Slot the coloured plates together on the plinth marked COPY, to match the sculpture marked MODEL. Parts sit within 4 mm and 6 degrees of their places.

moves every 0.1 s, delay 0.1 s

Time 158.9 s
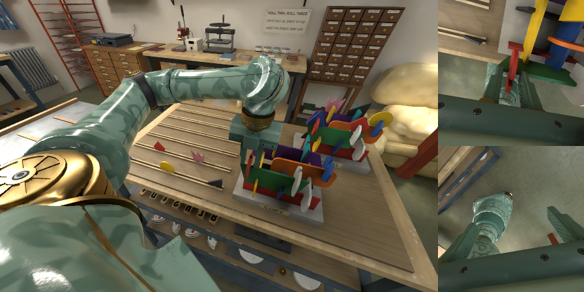C541 R606560223500600500570500428110e610510151 L524584325501600500593499463025e456542346 E546541

L499491500
L499481500
L498469501
L495462502
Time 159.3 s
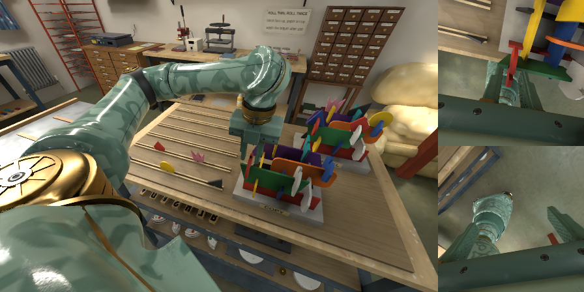C541 R606560223500600500570500428110e610510151 L523579325501600500593499463025e456540346 E546541

L487467505500497500500
L476479510500493501500
L464498515500484501500
L455513518500474500500
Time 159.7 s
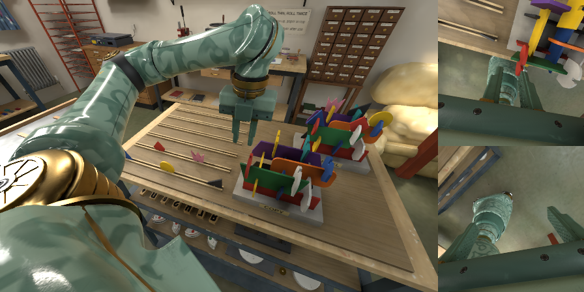C541 R606560223500600500570500428110e610510151 L516567328500600500596500471025e450532345 E546541

L449523520500465500500
L446527521500460501500
L446528521500458501500
L446528521500458500500
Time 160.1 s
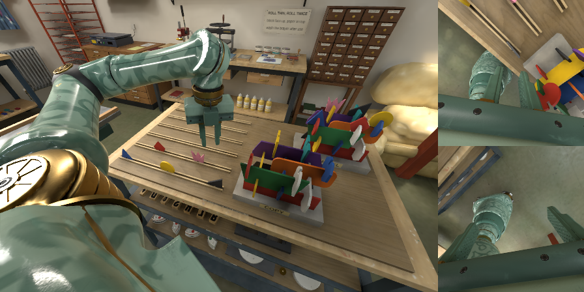C541 R606560223500600500570500428110e610510151 L491579338501600500595499532025e421538335 E546541

L445528522500457500500
L445528521500458501500
L446528521500461501500
L449528520501465501500e471502467
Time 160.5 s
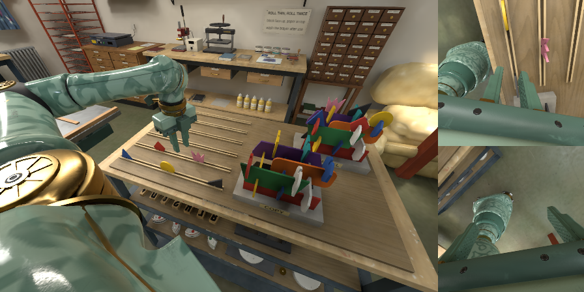C541 R606560223500600500570500428110e610510151 L471590346501600499564500577025e405540323 E546541

L459530516501476501500e481504476
L471532511501487500500e490505485
L484527506
L494520502500499500500
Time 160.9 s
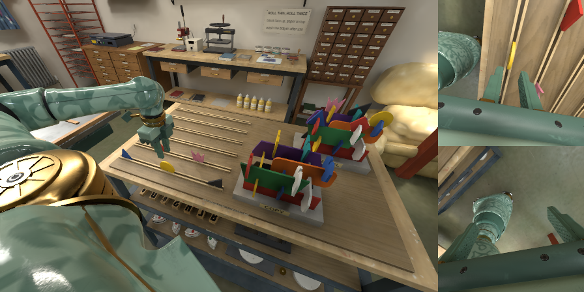C541 R606559223500600500570500428110e610510151 L455604352501600500536499593025e396541311 E546541

L498510500
L500503500
hold
hold
hold
